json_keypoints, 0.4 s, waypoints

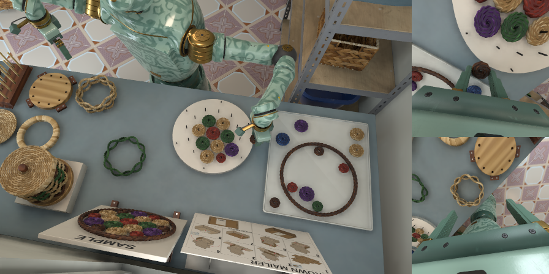R 397 -210 281, 1 0 -100, -33 -95 0, 110. L 309 570 84, 0 1 -100, -78 -62 -1, 38. Base. Camera 798 621 1140, -35 -20 -92, -46 89 -1
{"right": {"points": [396.0, -209.8, 400.6, 417.9, -148.1, 280.8, 375.4, -271.0, 280.3]}, "left": {"points": [309.0, 568.4, 203.8, 286.4, 551.9, 83.5, 332.2, 588.1, 84.1]}, "base": [0.0, 0.0, 0.000]}

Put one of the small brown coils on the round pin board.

{"right": {"points": [396.0, -209.8, 400.7, 418.0, -148.1, 281.0, 375.4, -270.9, 280.4]}, "left": {"points": [312.8, 515.0, 190.2, 296.2, 497.1, 70.0, 330.6, 534.5, 70.4]}, "base": [0.0, -0.1, 0.000]}
